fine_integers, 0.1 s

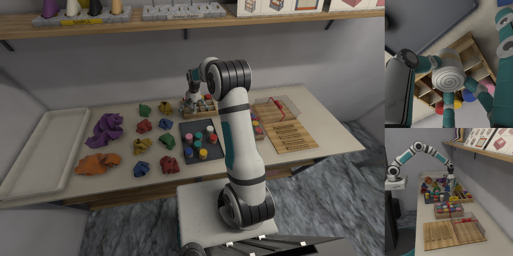R 698 60 157, 10 0 -99, 99 0 10, 45, tips 0 -30 146, 93 -30 143, 18 25 146, -18 25 146, -96 -31 142. Base. Camera 15 176 853, 58 -9 -81, -16 -99 0
69840,5959,15666,21717,21718,1133,4544,0,-3024,14603,9303,-3039,14331,1809,2497,14644,-1825,2517,14606,-9627,-3135,14238,0,0,0

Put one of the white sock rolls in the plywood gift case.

73968,2648,15589,21690,21686,1155,3099,0,-2016,14176,8884,-2863,14484,1238,1677,14307,-1305,1794,14277,-9960,-3240,13999,-7,-8,1
